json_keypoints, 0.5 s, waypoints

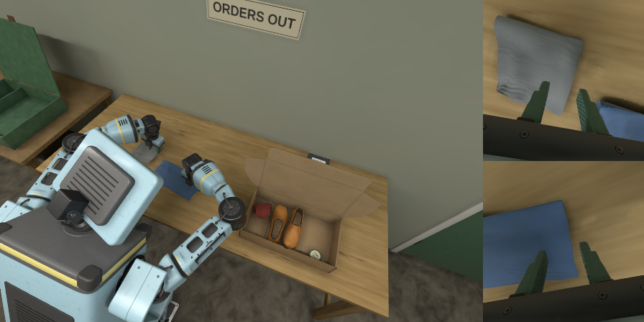R 548 -123 39, 1 6 -100, -13 -99 -7, 46. L 665 187 55, 0 17 -98, -4 -98 -17, 40. Base. Camera 37 -506 1071, 58 17 -79, 36 -93 6
{"right": {"points": [547.1, -130.6, 158.7, 552.9, -90.3, 41.1, 544.0, -155.5, 36.8]}, "left": {"points": [664.4, 165.9, 172.7, 663.6, 157.4, 49.3, 666.0, 216.3, 59.7]}, "base": [0.0, 0.0, 0.000]}

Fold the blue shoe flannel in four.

{"right": {"points": [546.0, -126.9, 129.9, 552.5, -86.4, 12.4, 542.9, -151.5, 8.0]}, "left": {"points": [666.2, 167.2, 130.2, 665.1, 158.9, 6.8, 669.1, 217.7, 17.3]}, "base": [0.2, 0.2, 0.000]}
